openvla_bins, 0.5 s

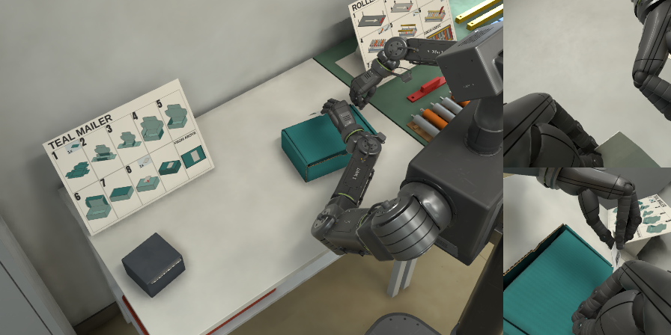R 331 -187 1777, 0 66 75, -93 27 -24, 0, tips 12 36 104, 17 43 106, 3 41 105, -10 42 103, -23 44 92. L 234 -172 1715, -34 -23 91, 27 91 33, 0, tips 12 -33 104, 17 -41 105, 3 -43 105, -10 -42 102, -24 -41 92. Base. Camera 1391, -5 -65 -76

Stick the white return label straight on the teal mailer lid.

128 128 128 128 128 128 2 128 128 128 128 128 128 128 128 128 128 128 128 128 128 128 133 152 141 132 129 117 0 128 128 128 128 128 128 128 128 128 128 128 128 128 128 128 128 128 128
